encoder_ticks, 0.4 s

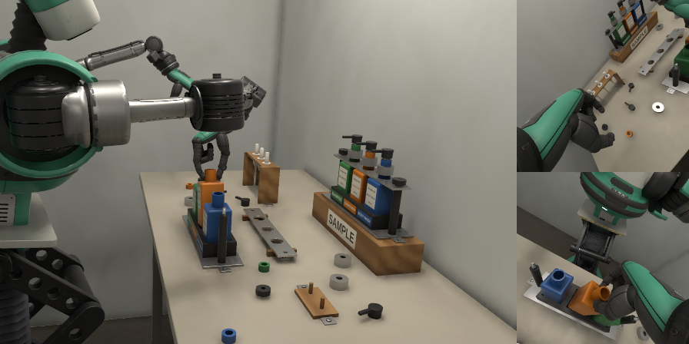R joints 101 4 -95 61 126 -109 -102, 437 14 959, -3 -20 -98, -98 22 -1, 13, tips 15 27 124, 16 66 125, 7 45 65, -10 41 58, -22 41 52. L joints 71 79 -45 100 95 -73 -11, 514 364 1036, -1 0 -100, -86 51 1, 28, tips 15 -18 124, 15 -77 125, 7 -44 74, -10 -40 66, -21 -39 60. Torso joints 229. Base. Camera -45 -1045 1293, 48 83 -27, 87 -49 6
3200,2095,970,2743,3487,806,889,13,15,27,124,16,66,125,7,45,65,-10,41,58,-22,41,52,2853,2942,1536,3186,3130,1218,1917,28,15,-18,124,15,-77,125,7,-44,74,-10,-40,66,-21,-39,60,229,0,0,2048

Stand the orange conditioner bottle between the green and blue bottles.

3188,2182,999,2841,3484,857,870,0,15,32,123,16,60,124,7,45,64,-11,41,58,-21,40,53,2853,2942,1536,3186,3130,1217,1917,28,15,-17,124,15,-77,125,7,-44,74,-10,-40,66,-21,-39,60,229,0,0,2048
